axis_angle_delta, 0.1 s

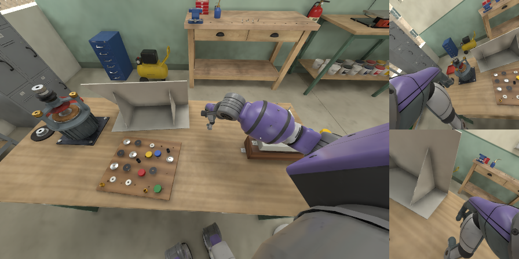R 487 -246 94, 5 16 -99, 95 -32 0, 26, tips 16 18 107, 16 75 107, 6 44 74, -10 40 66. L 339 382 430, 0 0 -100, -100 0 0, 96, tips 15 12 123, 21 -106 124, 4 -106 125, -12 -107 122. Base. Head -24 53. Camera 146 -30 567, 55 -25 -80, -41 -91 0

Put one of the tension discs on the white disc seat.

right position: -0.1 5.5 -0.4; rotation: 0.00 0.00 1.00 5.8; gripper: 2.6; thumb: 0.0 0.0 0.1; middle: 0.0 0.0 -0.1; ring: 0.0 0.0 0.0
left position: 0.0 0.0 0.0; rotation: -0.93 0.30 -0.23 0.1
base: 0.0 0.0 0.0
head: -0.1 0.0
